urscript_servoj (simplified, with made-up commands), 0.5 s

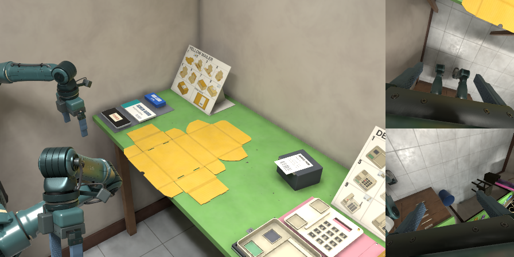R joints 97 6 31 114 56 105 47, 137 -489 1135, -32 -41 -85, -1 -90 44, 110. L joints 123 25 -101 84 119 -97 57, 469 104 1022, 0 0 -100, 0 -100 0, 110. Torso joints 256. Base. Camera -15 -1027 1816, 56 60 -57, 73 -68 0
right: servoj([1.6989, 0.1029, 0.5364, 1.9933, 0.9815, 1.8380, 0.8166])
right: rq_move(0)
left: servoj([2.1488, 0.4425, -1.7694, 1.4638, 2.0794, -1.6872, 0.9987])
left: rq_move(0)
set_torso([0.256])
set_base([0.000, 0.000, 0.0000])

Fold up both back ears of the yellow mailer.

right: servoj([1.4600, 0.2583, 0.1522, 1.9200, 1.0118, 1.9617, 0.5579])
left: servoj([2.1480, 0.4426, -1.7699, 1.4648, 2.0791, -1.6861, 0.9992])
set_torso([0.257])
